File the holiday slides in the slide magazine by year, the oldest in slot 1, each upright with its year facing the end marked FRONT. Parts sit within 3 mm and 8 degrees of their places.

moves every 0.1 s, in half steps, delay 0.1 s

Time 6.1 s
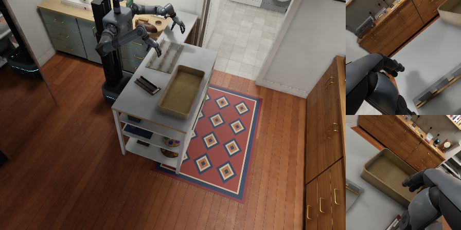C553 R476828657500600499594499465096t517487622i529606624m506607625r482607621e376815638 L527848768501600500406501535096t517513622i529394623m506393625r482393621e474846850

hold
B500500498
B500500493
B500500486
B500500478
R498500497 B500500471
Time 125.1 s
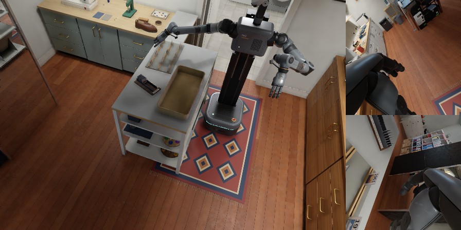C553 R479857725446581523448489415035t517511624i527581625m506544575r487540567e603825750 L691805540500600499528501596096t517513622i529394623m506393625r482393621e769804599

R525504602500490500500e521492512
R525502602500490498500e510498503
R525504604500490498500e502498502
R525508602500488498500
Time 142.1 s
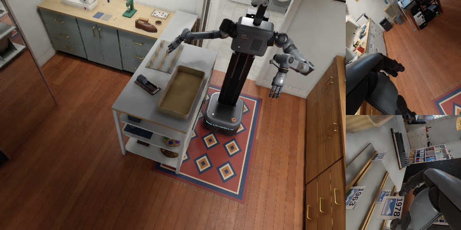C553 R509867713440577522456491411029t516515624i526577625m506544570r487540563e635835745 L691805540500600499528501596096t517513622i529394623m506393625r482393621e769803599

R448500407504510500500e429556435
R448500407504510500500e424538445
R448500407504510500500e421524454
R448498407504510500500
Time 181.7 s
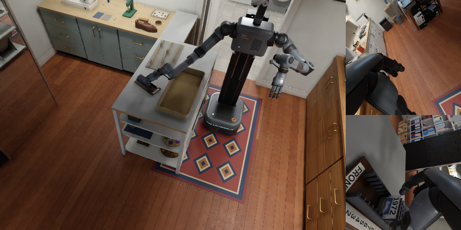C553 R468880623453581536427489432035t517511624i527581625m506544574r487540566e576841679 L691805540500600499528501596096t517513622i529394623m506393625r482393621e769804599

R538458552498498498500
R543466562497492494500
R547478570497486490500
R552490575495480486500
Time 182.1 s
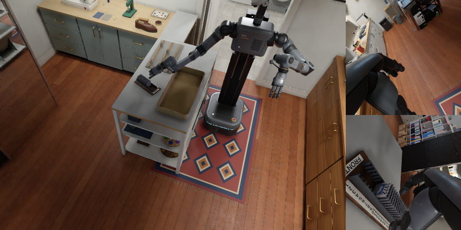C553 R476872634454582533430489429035t517511624i527581625m506543574r487540566e580845692 L691805540500600499528501596096t517513622i529394623m506393625r482393621e769804599

R557498581493478487500
R559500584493478487500
R559502584492478485500
R559502584492476485500
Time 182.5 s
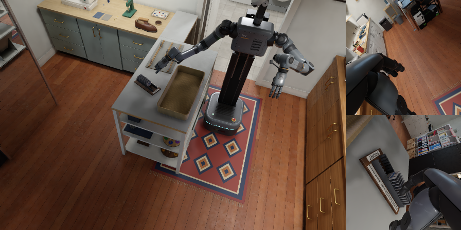C553 R488871651457588522442491419035t517511624i527581625m506543574r487540566e589847713 L691805540500600499528501596096t517513622i529394623m506393625r482393621e769804599

R557504581492476485500
R552506577492476485500
R550514571495480486500
R549528569497488492500
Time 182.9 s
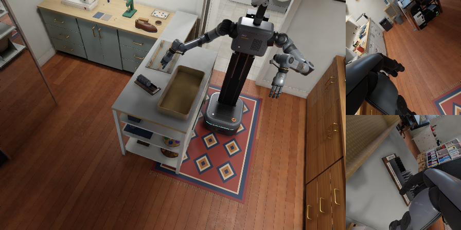C553 R500872668463593510456492411035t517511624i527581625m506543574r487540566e598840733 L691805540500600499528501596096t517513622i529394623m506393625r482393621e769804599

R542536560
R533536545
R519526526
R507514511
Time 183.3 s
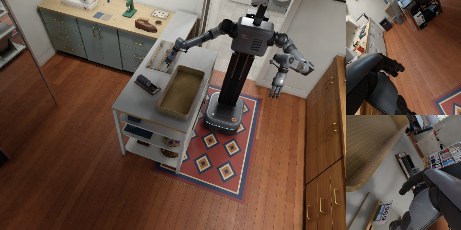C553 R509878679465593508459492409035t517511624i527581625m506543574r487540566e609837743 L691805540500600499528501596096t517513622i529394623m506393625r482393621e769804599

hold
hold
hold
R500514500
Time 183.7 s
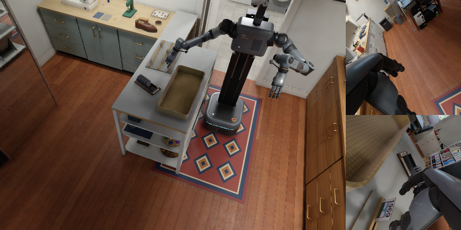C553 R509879679465593508459493409035t517511624i527581625m506543574r487540566e610836743 L691805540500600499528501596096t517513622i529394623m506393625r482393621e769804599

R498524502
R498528502
R500524500
R500516500
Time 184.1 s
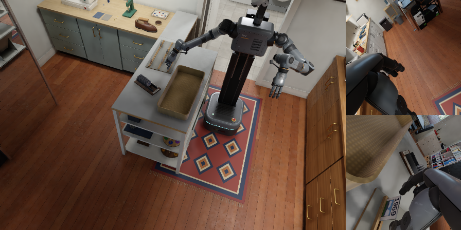C553 R509883680465593508459493409035t517511624i527581625m506543574r487540566e611837743 L691805540500600499528501596096t517513622i529394623m506393625r482393621e769804599

hold
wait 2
R502502500
hold
hold
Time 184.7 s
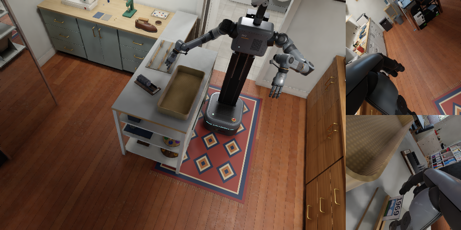C553 R509884680465593508459493409035t517511624i527581625m506543574r487540566e611837742 L691805540500600499528501596096t517513622i529394623m506393625r482393621e769804599

hold
Rt500504500i500495500
hold
Rt500504500i500495500
Rt500504500i500496500
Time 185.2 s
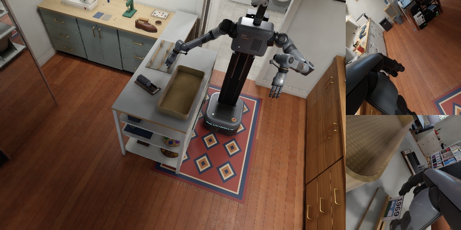C553 R509885680465593508459493409031t517513624i526577625m506543574r487540566e611837742 L691805540500600499528501596096t517513622i529394623m506393625r482393621e769804599

Rt500502500i500498500
Ri500498500m500500498r500500498
R500494500t501503500i500497500m500500497r500500497
R500478500
R494462501i500496500m500500498r500501498
R484452502
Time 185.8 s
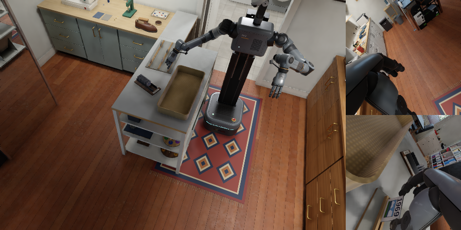C553 R509882680465593508459493409030t517514624i526577625m506544572r487540564e611837743 L691805540500600499528501596096t517513622i529394623m506393625r482393621e769804599

R472446497500500498500
R456440484500502498500
R448450461502506498500
R447472433504514498500
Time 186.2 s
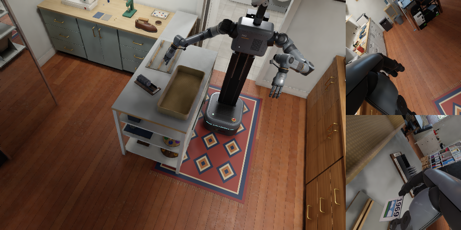C553 R503870679466594508458493409030t517514624i526576625m506544571r487541563e603834744 L691805541500600499528501596096t517513622i529394623m506393625r482393621e769804599

R447492415506518497500
R448498409506520499500
R448498409506518499500
R448498409506518497500t500504499m500500499r500500499
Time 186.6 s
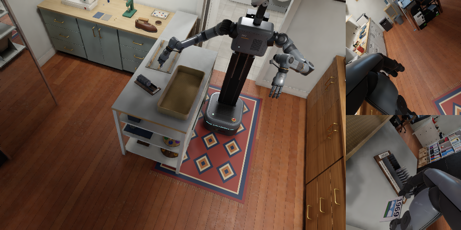C553 R492866662470594515448497415030t517514624i526576625m506544571r487541563e587836730 L691805540500600499528501596096t517513622i529394623m506393625r482393621e769804599

R449498411506518497500
R450500409506518499500
R450500409506518499500
R450498409506518499500
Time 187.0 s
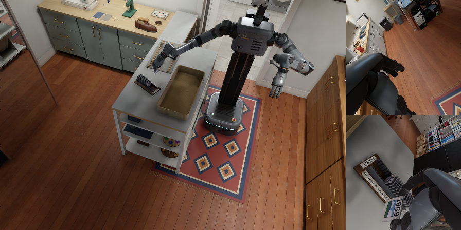C553 R481865643474594523437502423030t517514623i526576625m506544570r487541562e573836710 L691805541500600499528501596096t517513622i529394623m506393625r482393621e769804599

R453502414504516500500
R458506424504514500500
R468516441504510500500
R480528460
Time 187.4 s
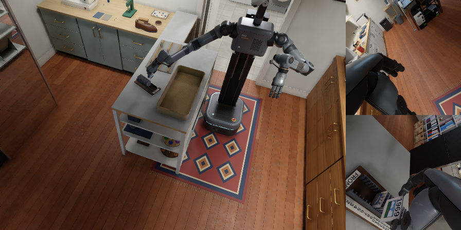C553 R471865626479593530427506432030t517514623i526576625m506544570r487541562e564830687 L691805540500600499528501596096t517513622i529394623m506393625r482393621e769804599

R490528479
R497518492498500500500
hold
hold
